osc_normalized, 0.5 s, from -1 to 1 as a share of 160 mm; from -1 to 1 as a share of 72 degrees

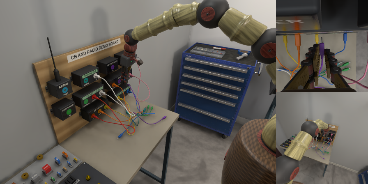R 844 32 229, 19 2 -98, 11 -99 0, 10. Camera 158 736 743, 55 -66 -52, -77 -64 1

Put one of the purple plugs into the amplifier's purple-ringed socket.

[0.009, -0.005, -0.008, 0.000, 0.000, 0.000, 0.99]
